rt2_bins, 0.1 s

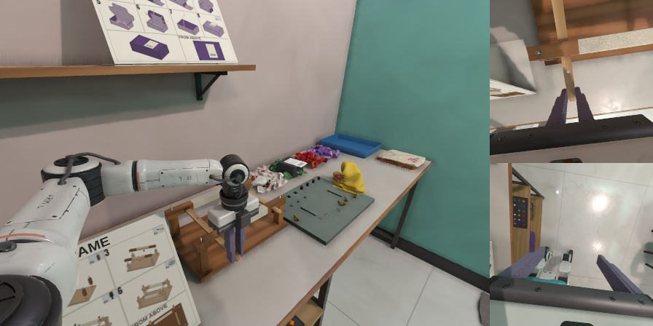R 416 -145 416, 0 0 -100, 0 -100 0, 128. L 421 439 124, 0 0 -100, 100 -1 0, 19. Base. Head 49 24. Camera 131 69 611, 60 69 -41, 75 -66 0

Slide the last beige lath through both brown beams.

0 128 128 128 128 128 128 0 128 130 128 128 128 128 255 128 128 128 128 128
